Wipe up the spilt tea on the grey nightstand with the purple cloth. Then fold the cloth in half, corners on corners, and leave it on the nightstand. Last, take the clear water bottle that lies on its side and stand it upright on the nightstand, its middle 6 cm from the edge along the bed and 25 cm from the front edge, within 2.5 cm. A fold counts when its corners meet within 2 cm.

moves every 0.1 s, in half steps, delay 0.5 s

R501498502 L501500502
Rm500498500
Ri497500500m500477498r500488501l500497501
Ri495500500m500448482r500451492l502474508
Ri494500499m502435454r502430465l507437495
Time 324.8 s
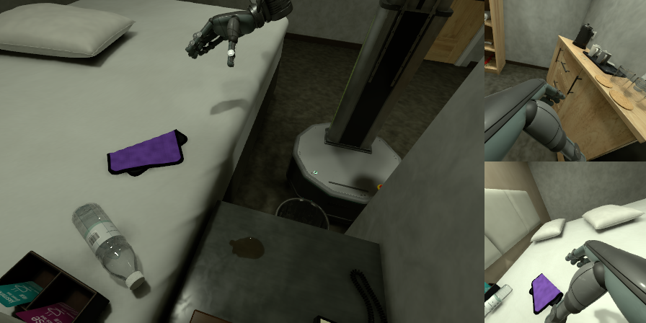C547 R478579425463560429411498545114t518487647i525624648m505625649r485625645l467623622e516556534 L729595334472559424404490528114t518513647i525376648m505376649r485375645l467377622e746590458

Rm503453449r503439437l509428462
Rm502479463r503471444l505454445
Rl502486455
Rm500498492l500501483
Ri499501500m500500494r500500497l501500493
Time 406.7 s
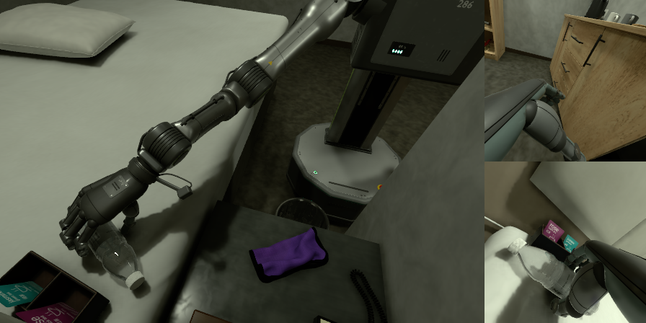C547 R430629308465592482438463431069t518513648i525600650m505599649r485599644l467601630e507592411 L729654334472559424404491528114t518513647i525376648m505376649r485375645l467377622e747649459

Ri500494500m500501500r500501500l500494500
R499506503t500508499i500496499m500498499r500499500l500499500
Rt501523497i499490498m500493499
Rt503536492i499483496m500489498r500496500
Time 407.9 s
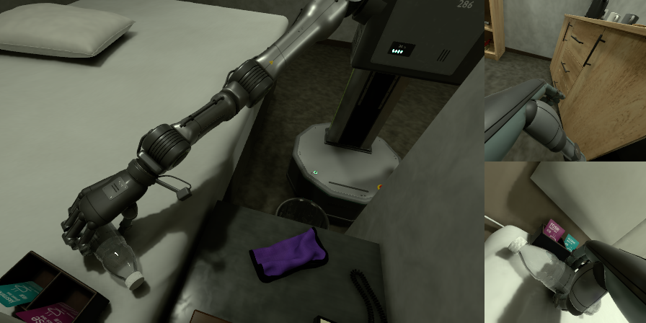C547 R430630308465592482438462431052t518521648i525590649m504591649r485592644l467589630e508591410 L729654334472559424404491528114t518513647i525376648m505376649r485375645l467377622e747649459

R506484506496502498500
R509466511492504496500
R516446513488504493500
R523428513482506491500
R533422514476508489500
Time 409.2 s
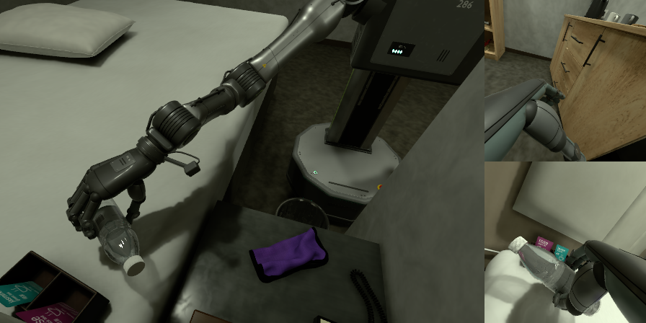C547 R437617310472590466429457445051t519521648i525590649m505591649r485591644l467587630e504598420 L729654334472559424404491528114t518513647i525376648m505376649r485375645l467377622e747649459

R557468503458516477500
R559470502457516478500
R560476501457516478500
R564488499456514477500
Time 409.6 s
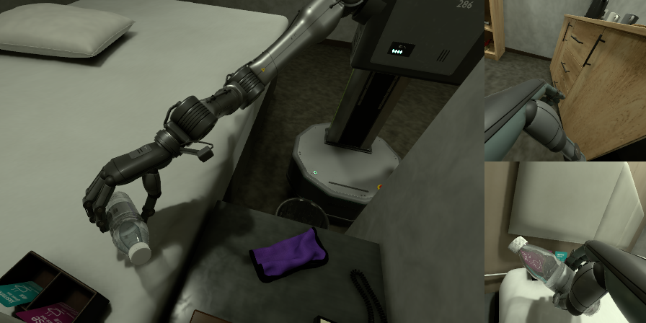C547 R446612310480583447419456462051t519521648i525590649m505591649r485591644l467587630e504604426 L729654334472559424404491528114t518513647i525376648m505376649r485375645l467377622e746649459

R568506494457514475500
R572522489457514475500
R577540482457516475500
R581552477458516477500t501536490
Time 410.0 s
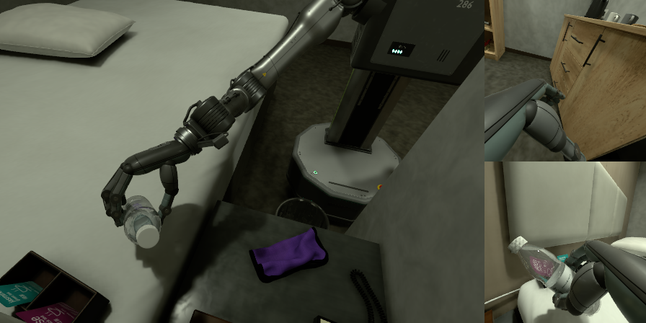C547 R455607309484570431411460480051t519521648i525590649m505591649r485591644l467587630e506611430 L729654334472559424404491528114t518513647i525376648m505376649r485375645l467377622e746649459

R583560476458516477500
R582564475458514477500
R576568474458514477500
R564570474460514479500
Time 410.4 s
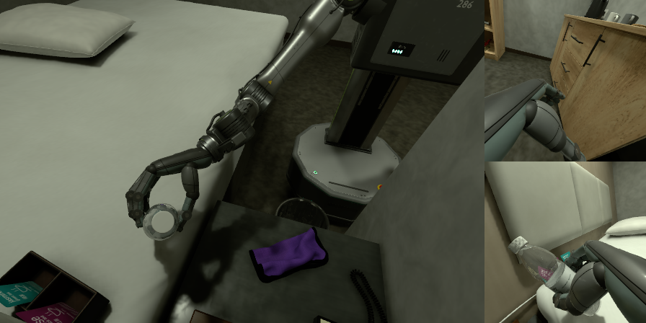C547 R466608307486554417405469496051t518521648i525590649m505591649r485591644l467587630e513619432 L729654334472559424404491528114t518513647i525376648m505376649r485375645l467377622e746649459

R548576475466512482500
R529578478471510485500
R511578481478508488500
R500576486483506489500
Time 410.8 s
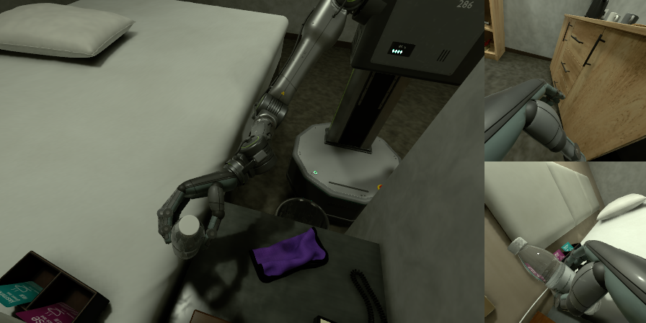C547 R478618303484535408402482510051t517521648i525590649m505591649r485592644l467587630e528629430 L729654334472559424404491528114t518513647i525376648m505376649r485375645l467377622e746649459

R496566491
R495552496494502494500t504536490i499480496m500488497
R496536498
R500522500
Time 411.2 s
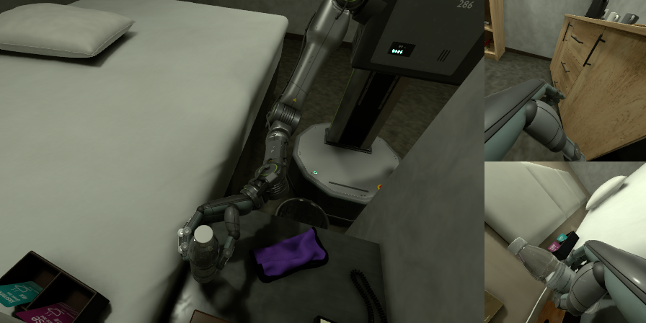C547 R485629298480519404402494519051t516521648i525590649m505591649r485592644l467587630e541634426 L729654334472559424404491528114t518513647i525376648m505376649r485375645l467377622e746649459

R500510500
hold
R499498503
hold
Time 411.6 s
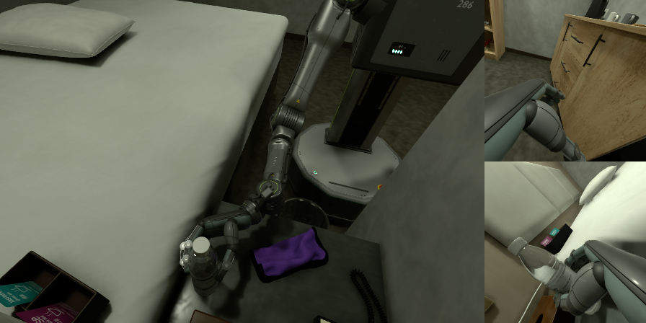C547 R484640296479514403402499521051t517521648i525590649m505591649r485592644l467587630e544634424 L729654334472559424404491528114t518513647i525376648m505376649r485375645l467377622e746649459

hold
hold
hold
hold
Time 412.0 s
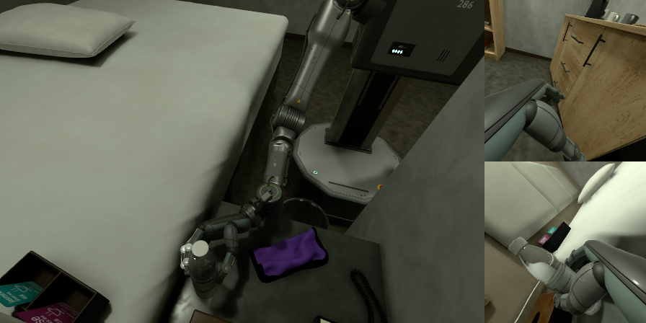C547 R484643296479514403402500521051t517521648i525590649m504591649r485592644l467587630e544634423 L729654334472559424404491528114t518513647i525376648m505376649r485375645l467377622e746649459

hold
R498498504
R498502504t505536490
R499506503
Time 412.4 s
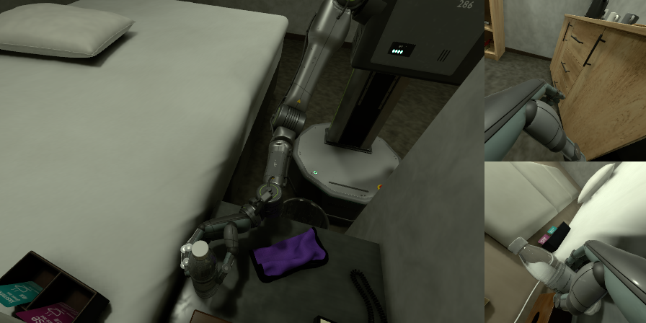C547 R484643296479514403402500521051t517521648i525590649m504591649r485592644l467587630e544634423 L729654334472559424404491528114t518513647i525376648m505376649r485375645l467377622e746649459

R499510503
R499512503
R498512504
R499496503500500500500
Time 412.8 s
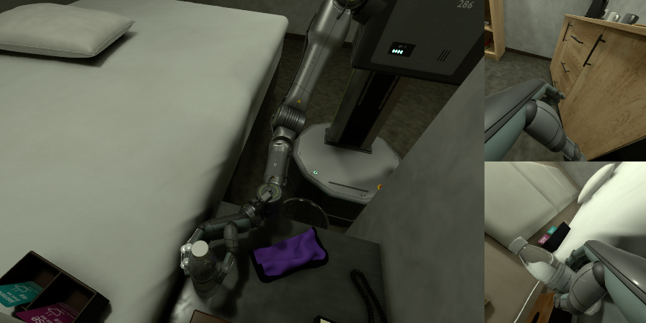C547 R484643296479514403402500521051t517521648i525590649m504591649r485592644l467587630e544634423 L729654334472559424404490528114t518513647i525376648m505376649r485375645l467377622e746649459

hold
hold
hold
hold
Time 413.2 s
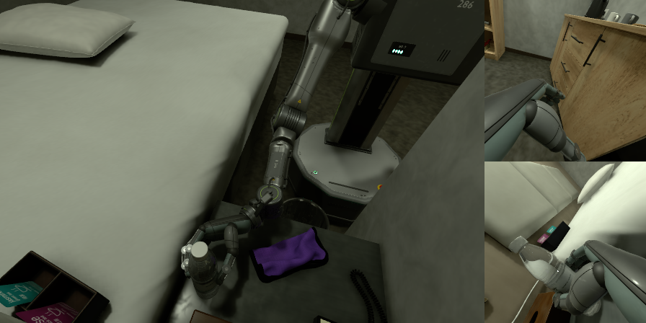C547 R484644296478514403402499522051t518521648i525590649m505590649r485591644l467587630e545634422 L729654334472559424404490528114t518513647i525376648m505376649r485375645l467377622e746649459

R498496504
Rt502529493i500484497m500491497
Rt500511498i500494499m500496499r500498500
Rt500499500i500501500m500501500r500501500
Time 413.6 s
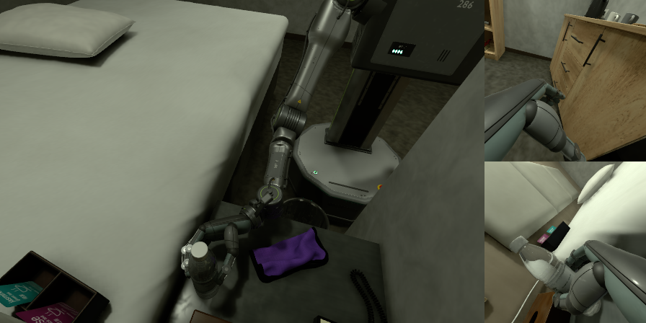C547 R484644296478514403402499522051t519521648i525590649m504590649r485591644l467587630e545634422 L729654334472559424404490528114t518513647i525376648m505376649r485375645l467377622e746649459

R498498504l500501500
Rt501501500i500501500r500501500l500502500
Rt501502500i500501500m500502500r500501500
Rt501501500i500503500m500504500r500503500l500503500
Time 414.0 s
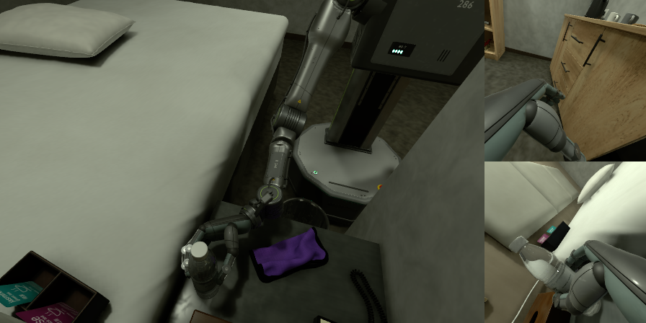C547 R484644296478514403402499522051t518521648i525590649m504590649r485591644l467587630e545634423 L729654334472559424404490528114t518513647i525376648m505376649r485375645l467377622e746649459

Rt501496500i500506500m500508500r500508500l500508500
Rt501493500i500509500m501513499r501512500l501510500
Rt501492500m501515499r501514500l501510500
Rt500496500m501514499r501512499
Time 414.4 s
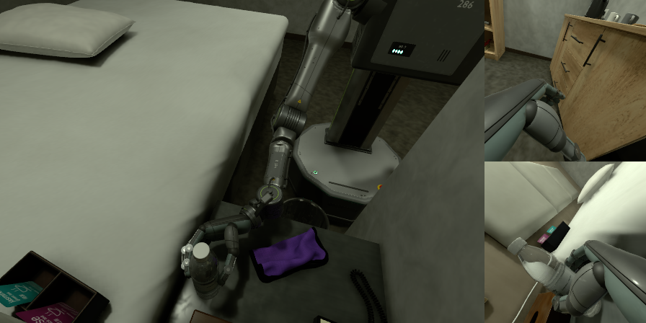C547 R484644296478514403402500522057t517516648i525591649m504591649r485592644l467589630e545634422 L729654334472559424404490528114t518513647i525376648m505376649r485375645l467377622e746649459

Rm501512499r501509499
R491502508t500501500m500510499l500502500
Rr500503499
Rl499502500
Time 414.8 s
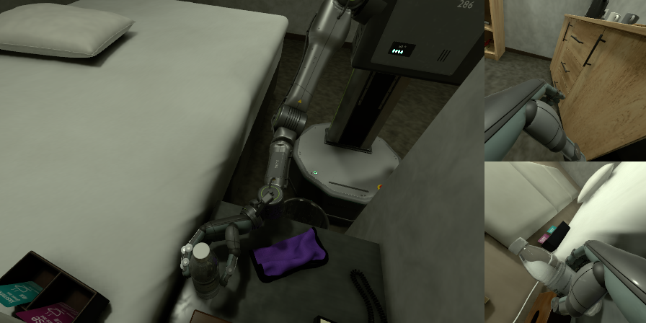C547 R485644296479513403402500522068t518512648i525599649m505597649r485600645l468598630e545634422 L729654334472559424404490528114t518513647i525376648m505376649r485375645l467377622e746649459

Rr500501500
R492502510501498502500r500501500
R494502509r500499500
Rm500507499
R495502511r500498500
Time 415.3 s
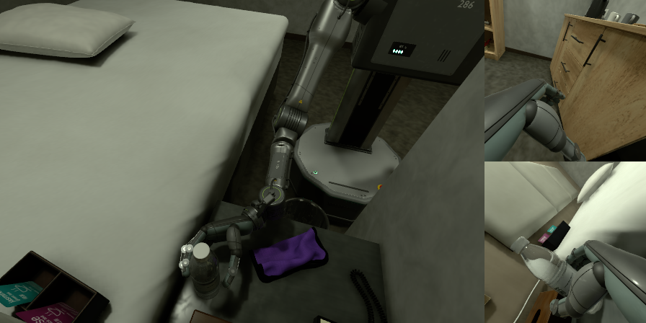C547 R486644295478513403402500522075t518510648i525601649m505604649r486608644l468603630e546633422 L729654334472559424404490528114t518513647i525376648m505376649r485375645l467377622e746649459

R496502512
R498500523m499506499r500498500
R500500533r500498500
R504498550r500497500
R507494565m499505500r500497500 L498498501
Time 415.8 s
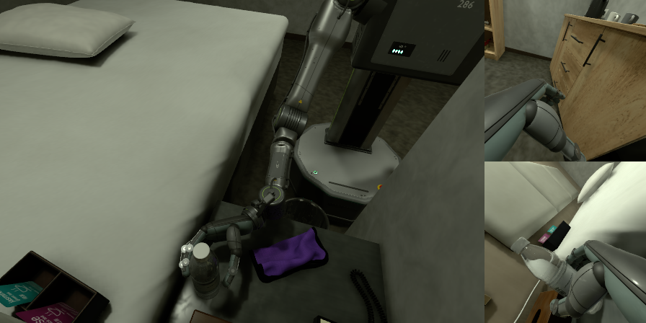C547 R486643295479513403402500522074t518510648i525601649m505604649r485607644l467604630e546634422 L729654334472559424404490528114t518513647i525376648m505376649r485375645l467377622e746649459

R509482575504500502500
R511466582507500503500
R511444582512498507500m499503500
R515424577516498509500m500499500
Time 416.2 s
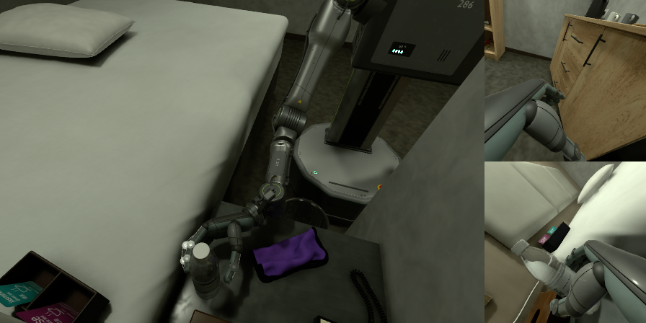C547 R486643298479513403402500521075t518510648i525601649m505604649r486605644l467604630e546635424 L729654334472559424404490528114t518513647i525376648m505376649r485375645l467377622e746649459

R515412569517496511500m500494500
R515412559518496509500m501494500
R511428546516496509500m500495500
R508444533512498507500
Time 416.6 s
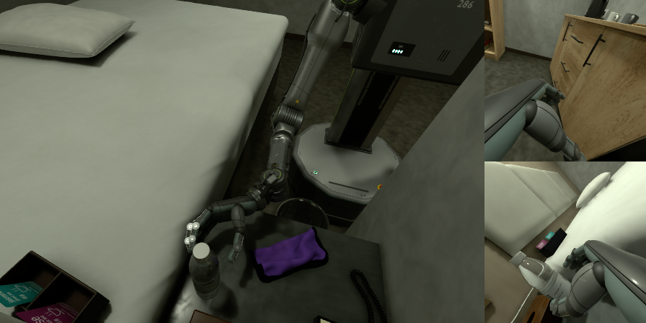C547 R488640309478516404402498522077t518510648i525601649m504608649r486602644l467604630e546641435 L729654334472559424404490528114t518513647i525376648m505376649r485375645l467377622e746649459

R506468520m500499500
R503482512
hold
L501498502
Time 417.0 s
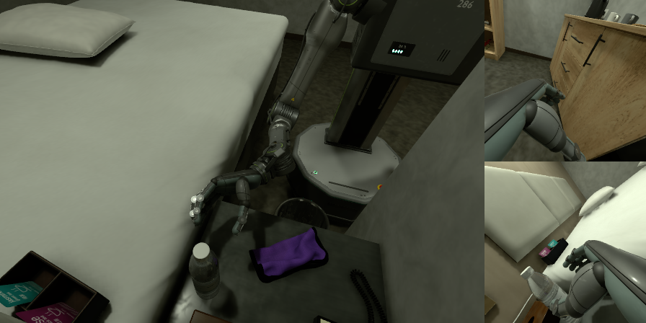C547 R490627320478524405402491520074t518510648i525601649m505603649r486602644l467604630e544644444 L729654334472559424404490528114t518513647i525376648m505376649r485375645l467377622e746649459

hold
hold
hold
hold
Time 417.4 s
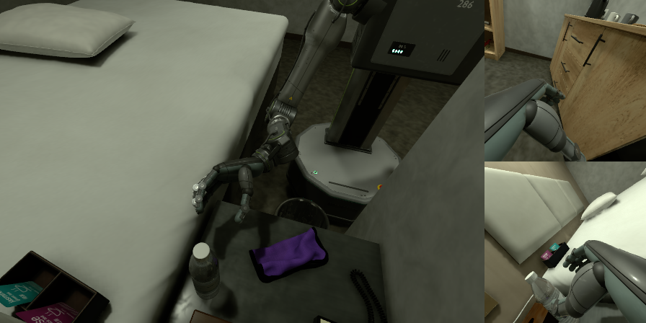C547 R491622323478527406403488519074t518510648i525601649m505602649r486602644l467604630e542643446 L729654334472559424404490528114t518513647i525376648m505376649r485375645l467377622e746649459

R502500499
hold
hold
hold
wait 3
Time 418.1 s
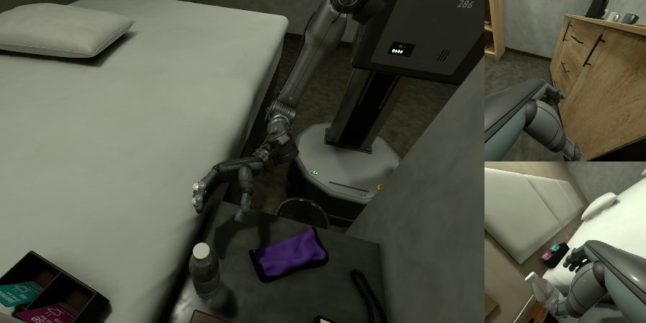C547 R491622323478527406403488519074t518510648i525601649m505602649r486602644l467604630e542644446 L729654334472559424404490528114t518513647i525376648m505376649r485375645l467377622e746649459

hold
hold
hold
hold
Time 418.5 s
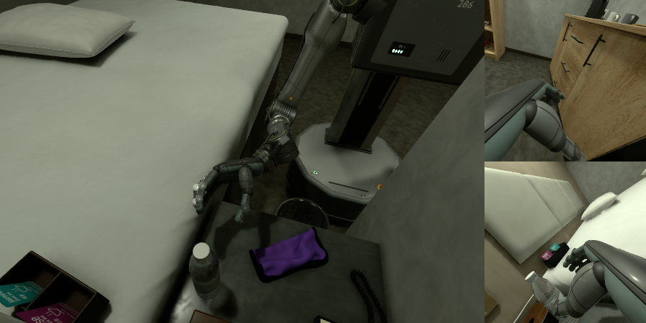C547 R491622323478527406403488519074t518510648i525601649m505602649r486602644l467604630e542644446 L729654334472559424404490528114t518513647i525376648m505376649r485375645l467377622e746649459

hold
hold
hold
hold
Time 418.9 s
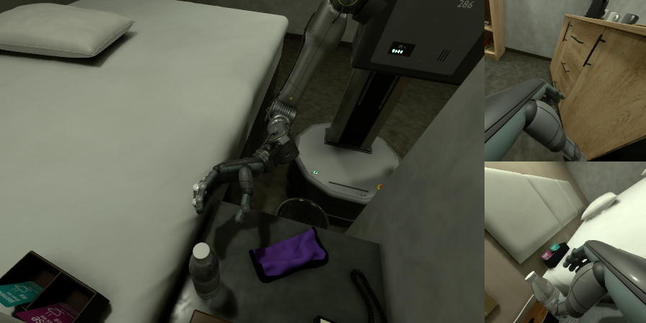C547 R491622323478527406403488519074t518510648i525601649m505602649r486602644l467604630e542644446 L729654334472559424404490528114t518513647i525376648m505376649r485375645l467377622e746649459

done
